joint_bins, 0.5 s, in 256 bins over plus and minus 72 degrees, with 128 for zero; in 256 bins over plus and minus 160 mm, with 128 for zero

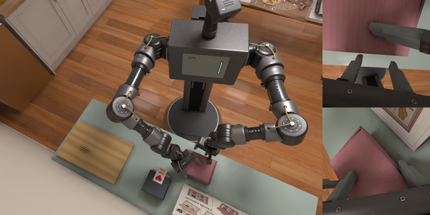R joints 96 15 -123 92 -23 2 -55, 575 6 57, 16 56 -82, 71 -64 -30, 91. L joints 97 16 -111 108 -55 0 -17, 474 45 66, 1 -25 -97, -30 -92 24, 56. Torso joints 754. Base. Camera 768 -51 1181, -42 -13 -90, -16 98 -7

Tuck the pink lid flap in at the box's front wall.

134 114 123 118 114 138 133 211 134 129 130 146 124 110 145 130 128 128 128 128
